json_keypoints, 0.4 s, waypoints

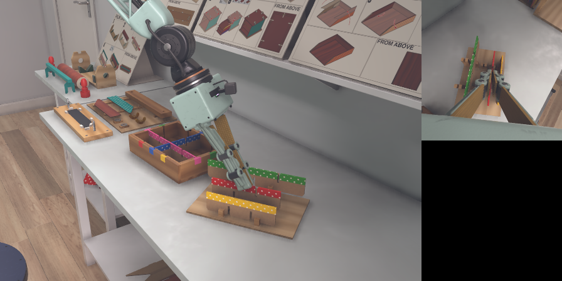R 658 -807 93, 27 -41 -87, -84 -54 0, 3. Camera 122 -1495 584, 50 76 -41, 84 -55 -1
{"arm": {"points": [626.0, -757.9, 197.2, 667.6, -801.2, 92.7, 648.4, -813.4, 92.6]}}

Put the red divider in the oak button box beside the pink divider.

{"arm": {"points": [621.9, -719.5, 266.0, 666.5, -757.6, 160.9, 651.0, -770.3, 160.8]}}
